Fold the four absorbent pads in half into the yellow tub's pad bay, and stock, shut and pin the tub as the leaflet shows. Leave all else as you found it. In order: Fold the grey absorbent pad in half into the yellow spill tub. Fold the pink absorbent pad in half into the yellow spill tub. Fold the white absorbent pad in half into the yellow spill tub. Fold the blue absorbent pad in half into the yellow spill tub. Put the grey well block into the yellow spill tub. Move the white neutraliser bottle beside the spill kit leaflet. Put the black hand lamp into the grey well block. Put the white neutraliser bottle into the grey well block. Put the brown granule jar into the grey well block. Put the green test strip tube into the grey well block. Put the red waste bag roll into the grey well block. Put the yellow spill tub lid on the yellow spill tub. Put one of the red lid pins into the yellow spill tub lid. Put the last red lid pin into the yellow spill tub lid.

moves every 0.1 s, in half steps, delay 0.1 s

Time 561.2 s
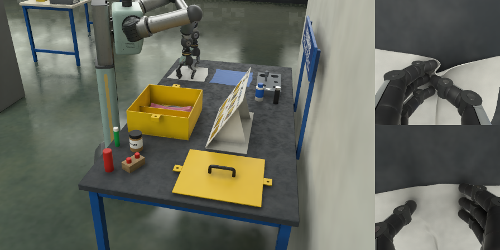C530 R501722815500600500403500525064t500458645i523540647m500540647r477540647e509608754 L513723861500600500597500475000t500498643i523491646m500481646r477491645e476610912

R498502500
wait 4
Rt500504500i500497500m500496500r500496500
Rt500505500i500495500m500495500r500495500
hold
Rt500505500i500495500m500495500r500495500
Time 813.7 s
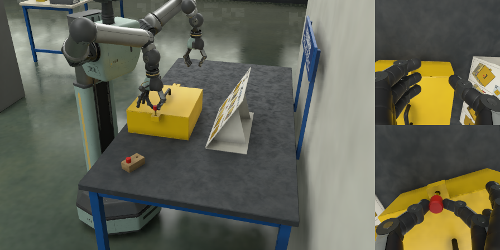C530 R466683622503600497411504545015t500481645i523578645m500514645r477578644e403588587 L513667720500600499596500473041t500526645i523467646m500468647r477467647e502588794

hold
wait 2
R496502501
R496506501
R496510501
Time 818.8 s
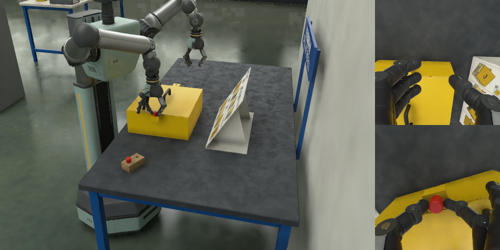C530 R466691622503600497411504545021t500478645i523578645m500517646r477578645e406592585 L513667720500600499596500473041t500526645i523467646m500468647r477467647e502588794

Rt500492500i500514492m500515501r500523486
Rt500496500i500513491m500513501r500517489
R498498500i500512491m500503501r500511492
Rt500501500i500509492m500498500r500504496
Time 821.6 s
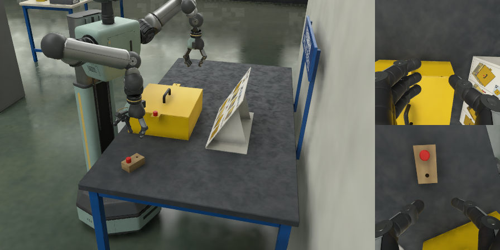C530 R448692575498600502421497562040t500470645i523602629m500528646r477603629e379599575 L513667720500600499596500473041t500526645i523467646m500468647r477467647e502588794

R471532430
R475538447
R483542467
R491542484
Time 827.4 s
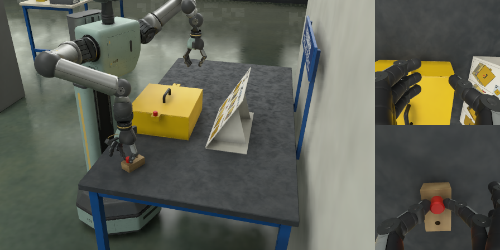C530 R441713560501600499422502563016t500482644i523579645m500515646r477587641e372615570 L513667720500600499596500473041t500526645i523467646m500468647r477467647e502588794

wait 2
R498496502
R498492502
R500488502
R500484502
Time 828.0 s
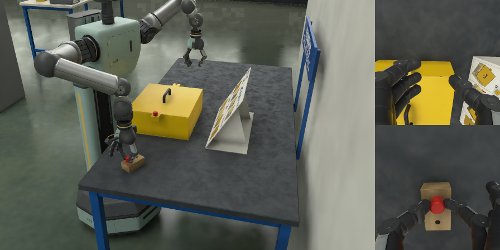C530 R441712560501600499422502563016t500482644i523578645m500515646r477587641e372614570 L513667720500600499596500473041t500526645i523467646m500468647r477467647e502588794

R498480502
R498478502
R500478500
R500480500
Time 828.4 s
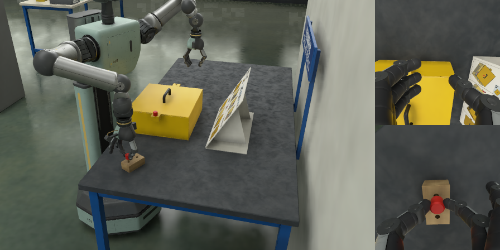C530 R441709560502600499422502563016t500482644i523578645m500515646r477587641e371613570 L513667720500600499596500473041t500526645i523467646m500468647r477467647e502588794

R500480502
R500480502
R498480502
R498482500
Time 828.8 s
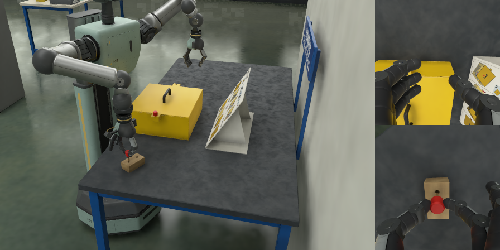C530 R441705560502600499422502563016t500482644i523578645m500515646r477587641e371612570 L513667720500600499596500473041t500526645i523467646m500468647r477467647e502588794

R498486502
R500490502
hold
hold
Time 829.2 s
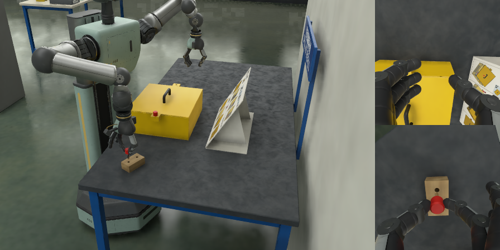C530 R441702560502600499422502563016t500482644i523578645m500515646r477587641e370611571 L513667720500600499596500473041t500526645i523467646m500468647r477467647e502588794

hold
R500490508500504500500
R504480519502510500500
R507464534502518500500
R512452548502526500500e511476507
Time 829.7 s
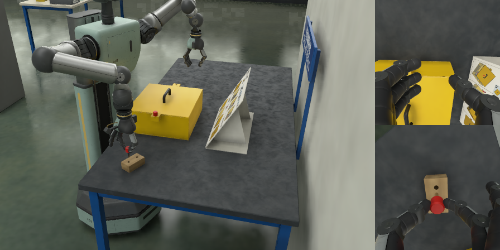C530 R442700562501600499424501565016t500482644i523578645m500515646r477587641e370610571 L513667720500600499596500473041t500526645i523467646m500468647r477467647e502588794

R514444555504530501500e513456513
R513444558504532501500e515454516
R513446560504530501500e514452518
R514446565504526501500e516454518
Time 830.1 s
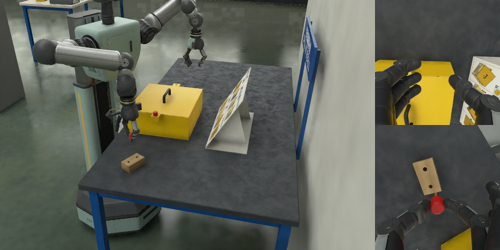C530 R445689573501600501440500580016t500482644i523578645m500515646r477587641e372603573 L513667720500600499596500473041t500526645i523467646m500468647r477467647e502589794

R515452567504520501500e519460517
R517456571504516501500e522458521
R516462573502510500500e524460522
R516466573
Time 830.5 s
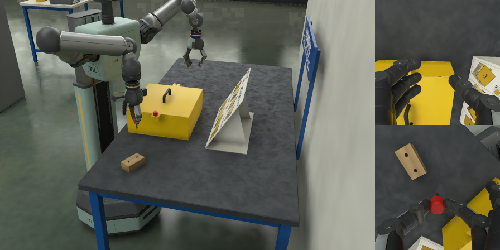C530 R449679588501600503454498589016t500482644i523578645m500515646r477587641e375593578 L513667720500600499596500473041t500526645i523467646m500468647r477467647e502588794

R517468578
R518472576
R517474578
R517478580e537464529
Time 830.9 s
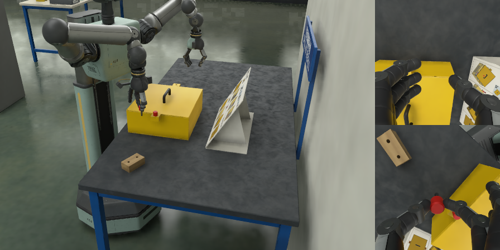C530 R453672604501600503455498589016t500482644i523578645m500515646r477587641e381587581 L513667720500600499596500473041t500526645i523467646m500468647r477467647e502588794

R517482580e535456537
R517484580e538466533
R516490582e543480526
R515494579e546486525
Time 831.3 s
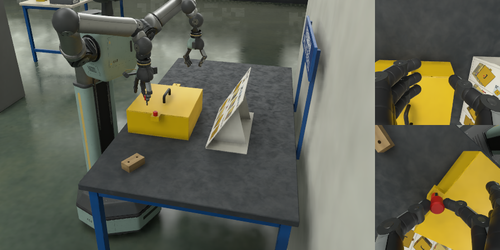C530 R457668622501600503455498589016t500482644i523578645m500515646r477587641e389579588 L513667720500600499596500473041t500526645i523467646m500468647r477467647e502588794

R516496582e549488528
R516496582e551490530
R515496579e550492532
R512496573e546492531
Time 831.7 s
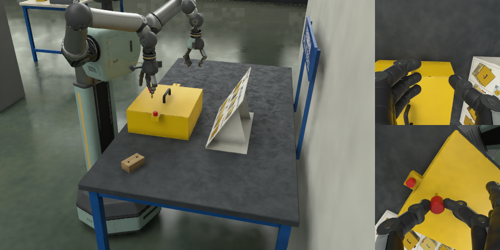C530 R461667639501600503455497589016t500482644i523578645m500515646r477587641e400576595 L513667720500600499596500473041t500526645i523467646m500468647r477467647e502588794

R508498553e534496524
R505498532e521498515
R501498513
R497500503
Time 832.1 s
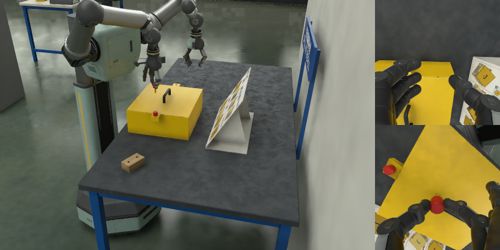C530 R464667652501600503455497589016t500482644i523578645m500515646r477587641e408574601 L513667721500600499596500473041t500526645i523467646m500468647r477467647e502588794

R496500499
hold
hold
hold
hold
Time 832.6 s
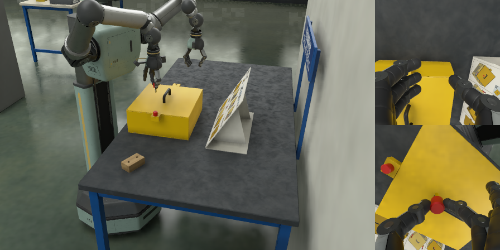C530 R464667652501600504455497589016t500482644i523578645m500515646r477587641e408574601 L513667720500600499596500473041t500526645i523467646m500468647r477467647e502588794

R497498497
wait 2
R496500499
hold
B500500503
B500500511
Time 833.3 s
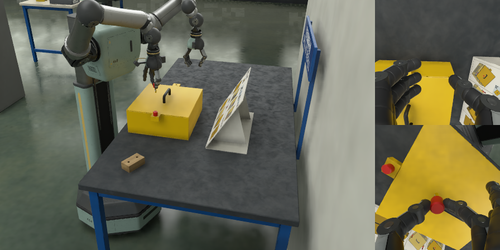C530 R464667652501600504455497589016t500482644i523578645m500515646r477587641e408574600 L513667720500600499596500473041t500526645i523467646m500468647r477467647e502588794

B500500524
B500500536
B500500546
B500500556
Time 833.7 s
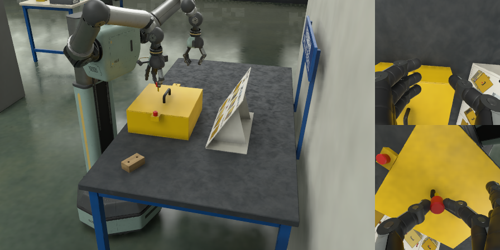C530 R467667656501600504449497586016t500482644i523578645m500515646r477587641e415574602 L512667728500600499598500480041t500526645i523467646m500468647r477467647e496588801

B500500566
B500500571
B500500575
B500500577
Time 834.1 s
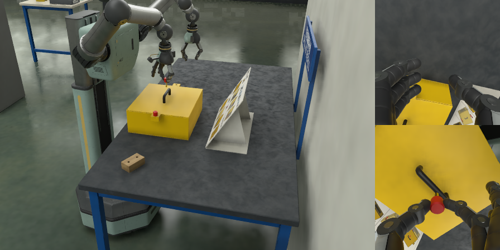C530 R477667672500600504434497575016t500482644i523578645m500515646r477587641e436574608 L507667751500600499600500498041t500526645i523467646m500468647r477467647e478588819

B500500576
B500500576
B500500570
B500500565
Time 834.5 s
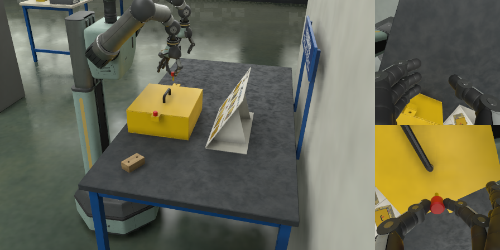C530 R484667693499600504419497558016t500482644i523578645m500515646r477587641e459574621 L496667776500600499598500521041t500526645i523467646m500468647r477467647e452588837

B500500556
B500500546
B500500535
B500500523
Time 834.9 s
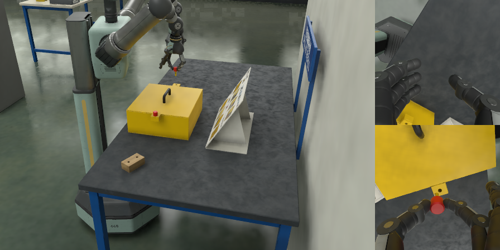C530 R486667709498600504410497543016t500482644i523578645m500515646r477587641e474574634 L483667794501600499593500538041t500526645i523467646m500468647r477467647e430588845

B500500512
hold
hold
R498504498
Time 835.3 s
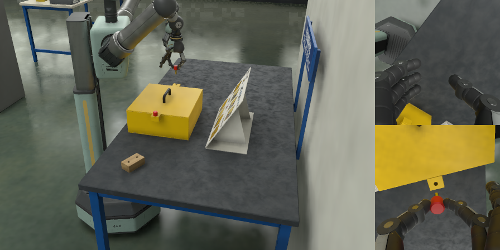C530 R486667713498600504408497539016t500482644i523578645m500515646r477587641e477574638 L480667797501600499591500542041t500526645i523467646m500468647r477467647e424588847

R498512500
R498522500
R498530500
R498534500500502500500
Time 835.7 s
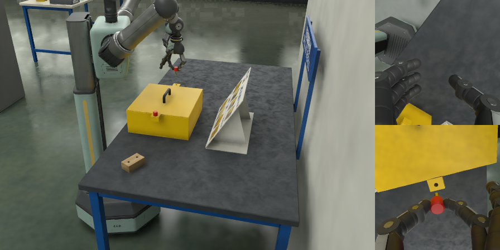C530 R487670713498600503408497539016t500482644i523578645m500515646r477587641e478576639 L480667797501600499591500542041t500526645i523467646m500468647r477467647e424588847

R498534500
R498528498
R498524498
R497520497
